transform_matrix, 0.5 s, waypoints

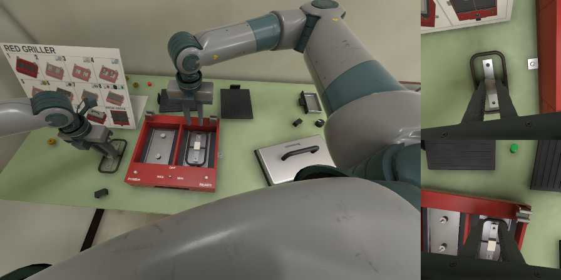R 467 -78 100, -2 1 -100, -39 -92 0, 31. L 481 258 20, 0 0 -100, -38 -92 0, 21. Base. Camera 118 -20 588, 46 -16 -87, -32 -95 0
right matrix: 0.920 -0.392 -0.018 0.467 -0.392 -0.920 0.006 -0.078 -0.019 0.001 -1.000 0.100; gripper: 0.031
left matrix: 0.924 -0.384 0.002 0.481 -0.384 -0.924 -0.001 0.258 0.003 0.000 -1.000 0.020; gripper: 0.021
base: 0.000 0.000 0.000

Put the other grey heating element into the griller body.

right matrix: 0.916 -0.400 -0.011 0.579 -0.400 -0.916 0.002 -0.103 -0.011 0.003 -1.000 0.089; gripper: 0.034
left matrix: 0.924 -0.383 0.002 0.478 -0.383 -0.924 -0.001 0.233 0.002 0.000 -1.000 0.095; gripper: 0.012
base: 0.000 0.000 0.001
